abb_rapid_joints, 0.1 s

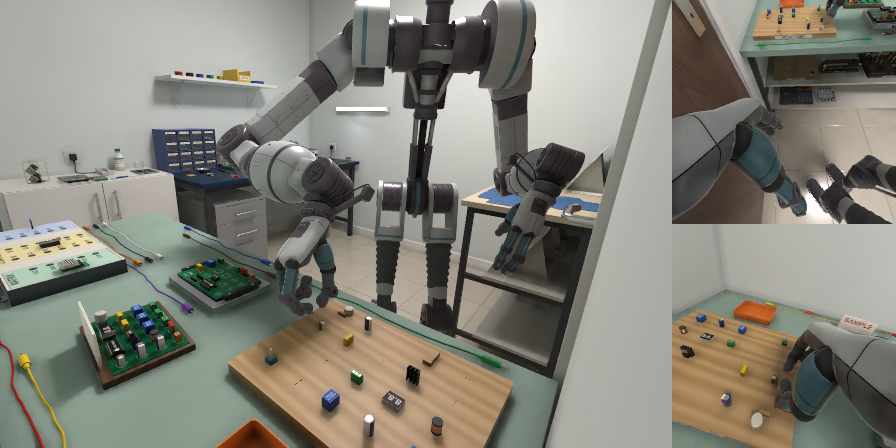R joints 25 49 -44 113 8 -70 98, 614 -261 46, 23 25 -94, 78 -63 3, 4, tips 24 41 134, 27 76 135, 9 54 93. L joints -22 19 5 138 38 -91 10, 256 187 50, -40 -26 -88, -91 25 34, 119, tips 21 14 152, 30 -130 154, 6 -130 154. Torso joints 570. Base. Camera 1132 -182 376, -95 -8 -31, -9 100 2
T_ROB_R: MoveAbsJ [25.1,49.0,-44.4,112.8,8.2,-70.5,98.3], vmax, fine, tool0;
T_ROB_R: g_MoveTo 4.1;
T_ROB_R: Set_thumb [24.3,40.8,133.5];
T_ROB_R: Set_index [26.7,76.3,135.1];
T_ROB_R: Set_middle [8.7,54.4,92.7];
T_ROB_L: MoveAbsJ [-21.7,18.7,4.6,138.4,37.5,-91.2,9.7], vmax, fine, tool0;
T_ROB_L: g_MoveTo 119.0;
T_ROB_L: Set_thumb [21.4,13.6,151.9];
T_ROB_L: Set_index [29.9,-129.6,153.6];
T_ROB_L: Set_middle [5.8,-130.1,154.5];
Set_torso [569.6];
Set_base [0.0,0.0,0.0];

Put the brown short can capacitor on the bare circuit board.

T_ROB_R: MoveAbsJ [25.9,47.4,-44.8,111.4,7.7,-70.6,97.8], vmax, fine, tool0;
T_ROB_R: Set_thumb [24.2,40.9,133.5];
T_ROB_R: Set_index [27.5,76.2,135.5];
T_ROB_R: Set_middle [8.0,54.7,93.2];
T_ROB_L: MoveAbsJ [-21.6,18.7,4.6,138.3,37.6,-91.2,9.7], vmax, fine, tool0;
T_ROB_L: Set_thumb [21.3,13.5,151.9];
T_ROB_L: Set_middle [5.7,-130.1,154.5];
Set_base [0.0,-0.1,0.0];
